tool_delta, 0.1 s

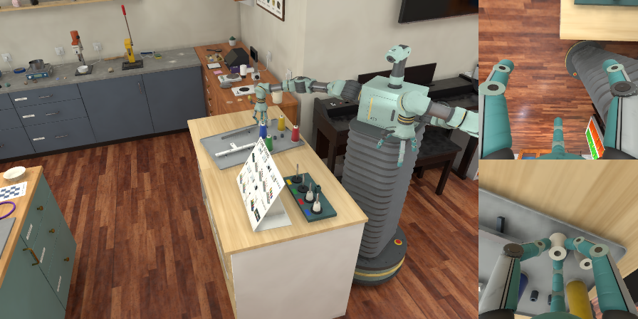R 89 1183 2159, -3 100 2, 96 2 28, 25, tips 0 -21 146, 17 9 146, -18 10 146. L 629 854 1224, 0 100 0, -72 0 70, 142, tips 0 82 147, 71 -41 147, -71 -41 147. Base. Camera 1232, -3 57 82, 100 5 0

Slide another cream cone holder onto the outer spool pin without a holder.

R491499448500500500485t500507497i489493495m512494494 L500500500500500500500 B500500500
